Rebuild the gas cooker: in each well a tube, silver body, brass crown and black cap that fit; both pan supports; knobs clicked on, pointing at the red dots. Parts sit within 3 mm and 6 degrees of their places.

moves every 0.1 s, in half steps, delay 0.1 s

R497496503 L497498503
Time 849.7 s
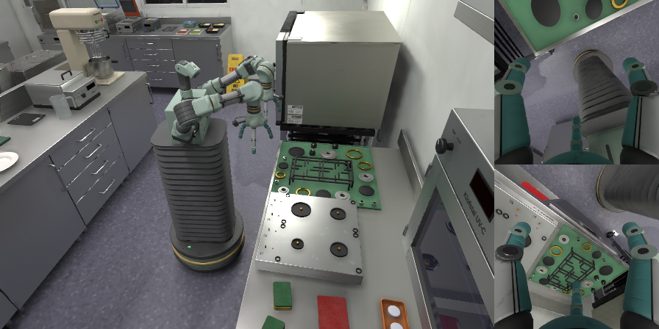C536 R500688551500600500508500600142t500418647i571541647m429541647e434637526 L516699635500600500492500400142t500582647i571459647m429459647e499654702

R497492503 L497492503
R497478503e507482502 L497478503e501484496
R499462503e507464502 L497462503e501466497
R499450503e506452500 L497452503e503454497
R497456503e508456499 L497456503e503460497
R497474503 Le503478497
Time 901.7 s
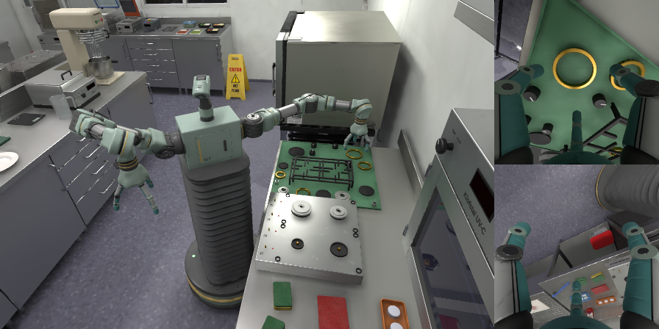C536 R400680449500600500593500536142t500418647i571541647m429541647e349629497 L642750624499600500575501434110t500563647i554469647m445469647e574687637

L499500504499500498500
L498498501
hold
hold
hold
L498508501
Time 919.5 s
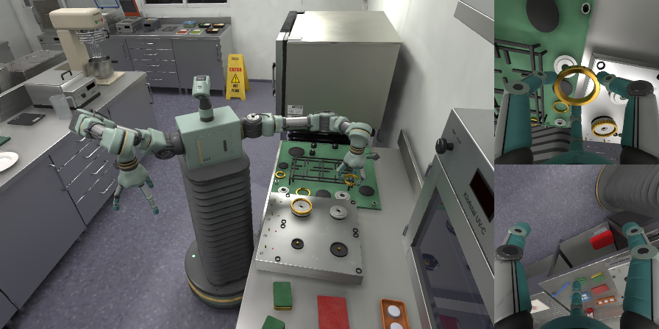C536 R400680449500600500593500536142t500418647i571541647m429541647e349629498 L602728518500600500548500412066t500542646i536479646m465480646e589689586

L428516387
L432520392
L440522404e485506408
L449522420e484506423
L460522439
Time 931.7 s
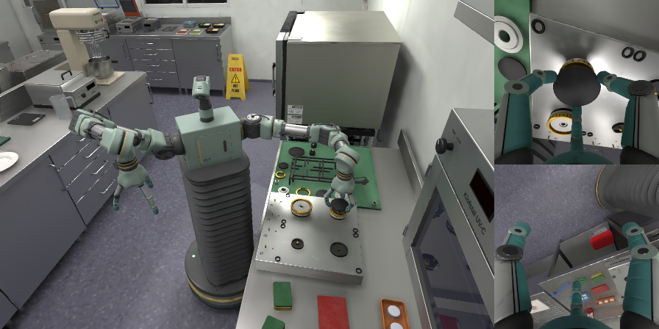C536 R400680449500600500593500536142t500418647i571541647m429541647e348629498 L588735493501600501554500416068t500543646i537480646m464480646e585691562

hold
hold
hold
L498508501i480514493m519512494
L496518501
L496526501
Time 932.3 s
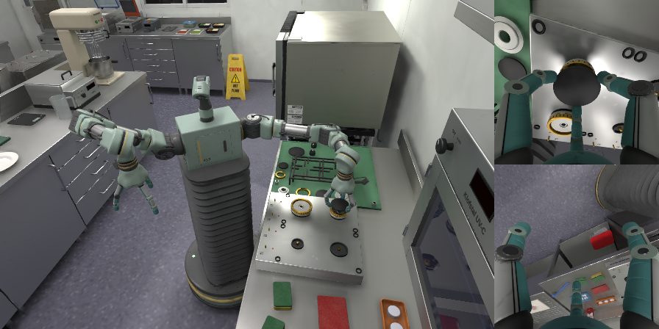C536 R400680449500600500593500536142t500418647i571541647m429541647e348629498 L588736493501600500554500416068t500543646i537480646m464480646e585692562

L496526501
L499522503
L499516503
hold
hold
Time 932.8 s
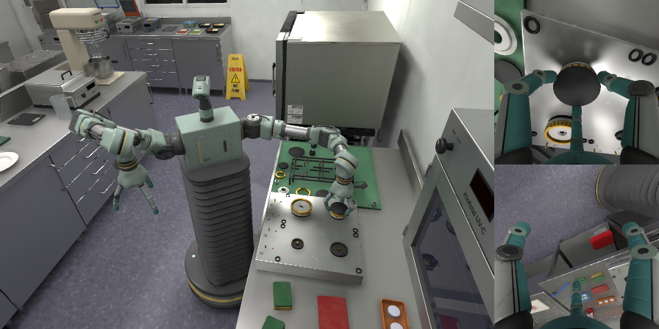C536 R400680449500600500593500536142t500418647i571541647m429541647e348629498 L587741493501600500554500416068t500543646i537480646m464480646e585694563

hold
L498498501t500486497i484511495m514510496
L498496501t500495499i495504499m505503499
Lt500501500i501500500m499500500
Lt500502500i502499500m498499500
Lt500503500i502499500m497498500
Lt500504500i503498500m497498500
Lt500506500i505496500m494496500
Lt500504501m495497501
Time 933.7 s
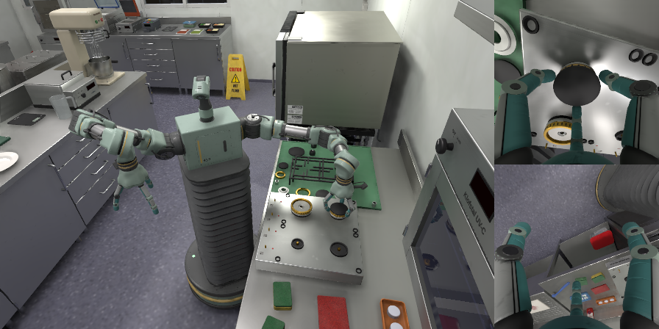C536 R400680449500600500593500536142t500418647i571541647m429541647e348629498 L587741493501600500554500416079t500549646i541477646m460477646e585694563

hold
hold
L499496503
L499494503
L499492503
L499490503
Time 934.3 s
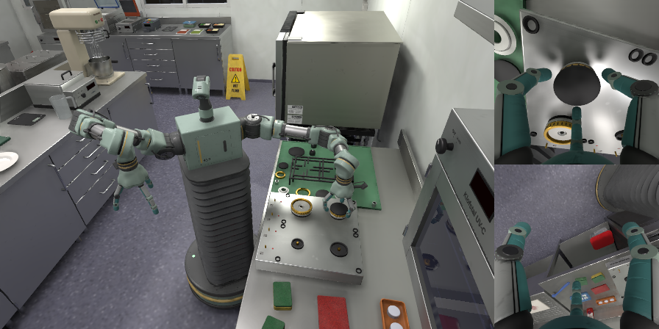C536 R400680449500600500593500536142t500418647i571541647m429541647e348629498 L587741493501600500554500416086t500551647i544475646m456475647e585694563

L499486503
L499478503
L499470503
L499474503
hold
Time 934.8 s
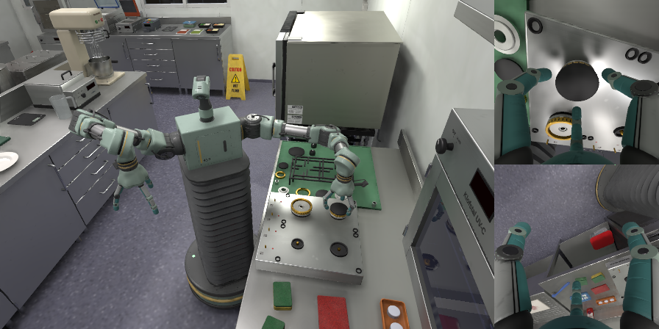C536 R400680449500600500593500536142t500418647i571541647m429541647e348629498 L588737493501600500554500416086t500551647i544475646m456475647e585692562

hold
hold
L504482505500502500500t500496500i496502501m504502500
L514466510500504500500t500488500i489506501m510506500
L537460524498512501500m510506500
L562468537498520501500t500488500i489506500m510506500
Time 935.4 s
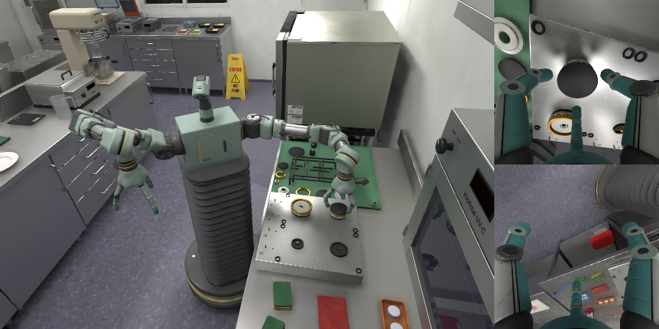C536 R400680449500600500593500536142t500418647i571541647m429541647e348629498 L589733494501600500553500415073t500544647i539478647m461478647e585689563

L590486551500528500500t500487500i489506500m511506500
L607500558500534500500t500487500i489506500m511506500
L617514563500536500500t500496499i495503499m505503499
L619522565500538500500t500484494i479512491m520512492
L618528565500540500500t500496499i496502499m504502499
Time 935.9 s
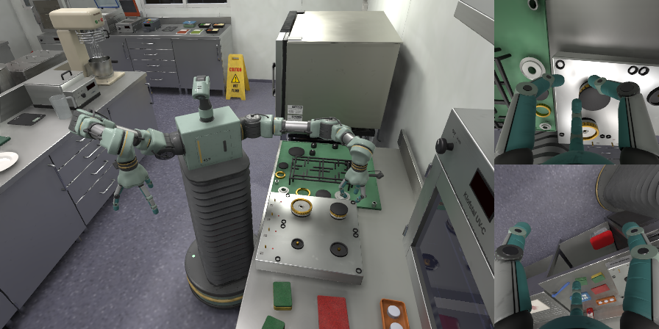C536 R400680449500600500593500536142t500418647i571541647m429541647e348629498 L608732504500600500534500406042t500529646i525486647m474485646e587686571

L615534564499540498500t500485495i483510492m517510493
L608542562499540498500t500505502i505497503m495497503
L600548556499536498500t500505502i507496503m494496503
L579554544500528500500i510494505
L557554532500518500500m495497502
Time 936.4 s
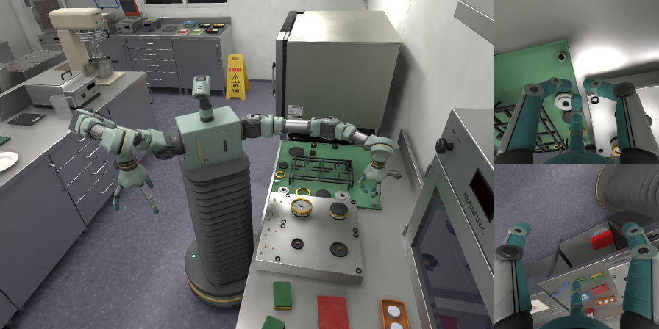C536 R400680449500600500593500536142t500418647i571541647m429541647e348629498 L631741516500600500507500400030t500524645i519489645m480489645e587688571

L531548519499510498500t500501501
L514538510
L504522505499502498500
hold
hold
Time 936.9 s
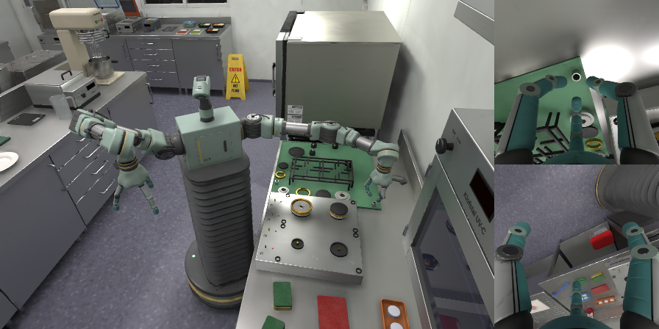C536 R400680449500600500593500536142t500418647i571541647m429541647e348629498 L638750520500600500501500400035t500526647i522487647m478487646e587692569

hold
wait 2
L494496502
L494494500
hold
hold
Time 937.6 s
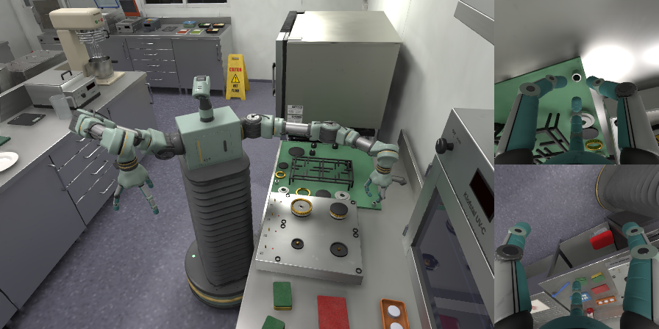C536 R400680449500600500593500536142t500418647i571541647m429541647e348629498 L637750519500600500501500400035t500526647i522487647m478487646e587692569

hold
hold
L497510503
L497524503
L497536503
L499540503
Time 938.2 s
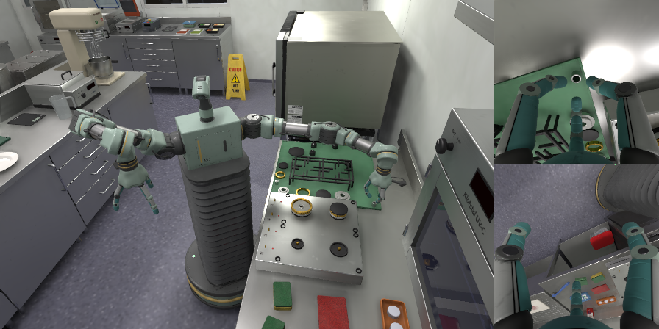C536 R400680449500600500593500536142t500418647i571541647m429541647e348629498 L637754520500600500501500400035t500526647i522487647m478487646e587693569

L498538501
L496534501
L496526501
L497520503
L497510503500500500500
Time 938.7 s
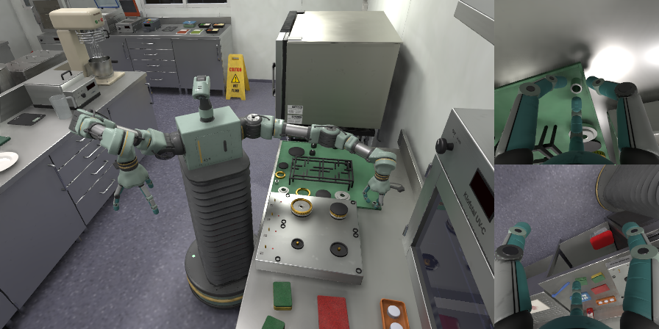C536 R400680449500600500593500536142t500418647i571541647m429541647e348629498 L638761519500600500501500400035t500526647i522487647m478487646e586697569

hold
L496498501
hold
hold
hold
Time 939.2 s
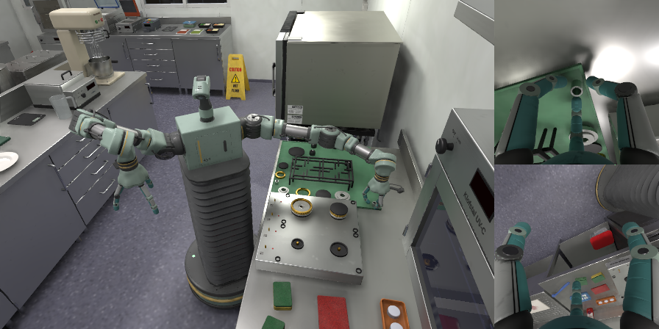C536 R400680449500600500593500536142t500418647i571541647m429541647e348629498 L638762520500600500501500400035t500526647i522487647m478487646e586697568

Lt500491500i493504500m507504500
Lt500498499i498501499m502501499
Lt500493498i492505497m508505497
Lt500495500i496502500m504502500
Lt500497501i498501501m502501501
Lt500497501i499501502m501501502
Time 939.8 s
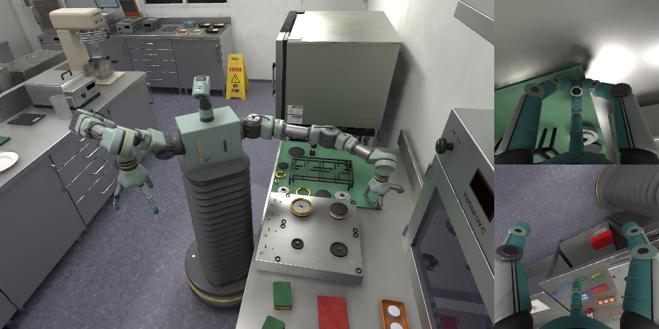C536 R400680449500600500593500536142t500418647i571541647m429541647e348629498 L638762519500600500501500400020t500517646i516491646m484491646e586697568

Lt500499500i499500500
Lt500494498i493504497m507504497
Lt500489495i486508493m513508493
Lt500488494i486508492m514508492
L496486501t500489495
L496468501
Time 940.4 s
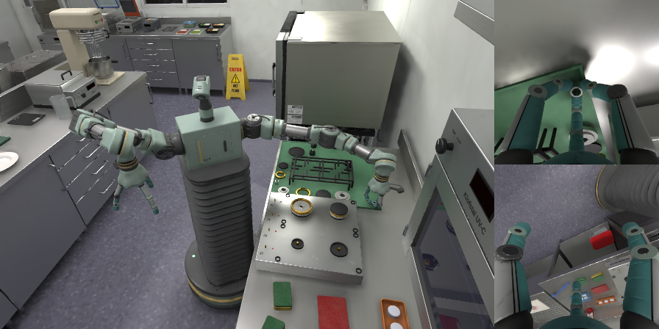C536 R400680449500600500593500536142t500418647i571541647m429541647e348629498 L638762519500600500501500400014t500514646i513492646m486492646e586697568

L494442500i487508493
L488420495t500489495
L470404486i487509492m514508492
L448396470
L425402457t500489494i486509492m515508492
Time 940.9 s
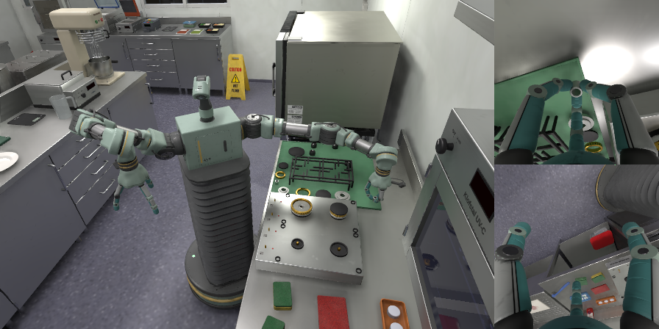C536 R400680449500600500593500536142t500418647i571541647m429541647e348629498 L634747517500600500501500400014t500514646i513492646m486492646e587690570

L406416442t500488494e499476490
L393436434
L386452427
L384462426
L382470427
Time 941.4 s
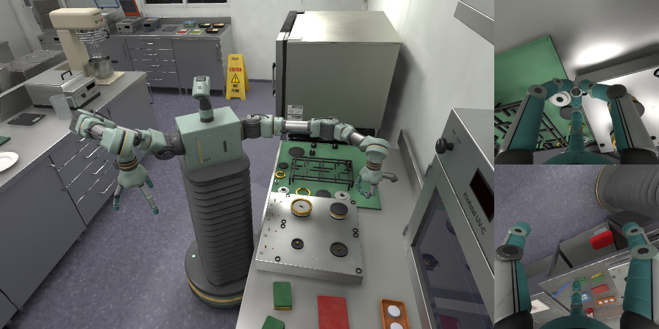C536 R400680449500600500593500536142t500418647i571541647m429541647e349630498 L614734504500600500501500400014t500514646i513492646m487492646e587686568

L380474427
L379480425
L379484423
L379488423
L379490425
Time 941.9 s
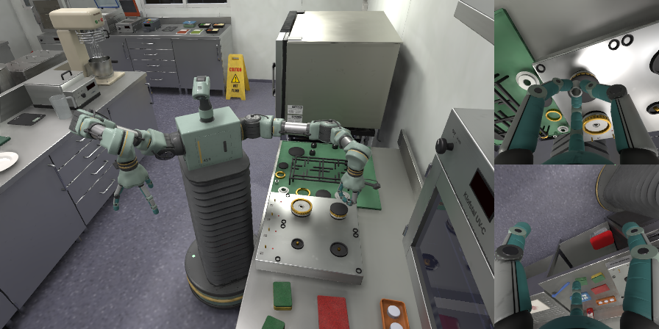C536 R400680449500600500593500536142t500418647i571541647m429541647e349630498 L592730489500600500501500400014t500514646i513492646m487492646e583685557

L379492425
L379494425
L379498425e453512406
Re504500492 L381500425
L381504425
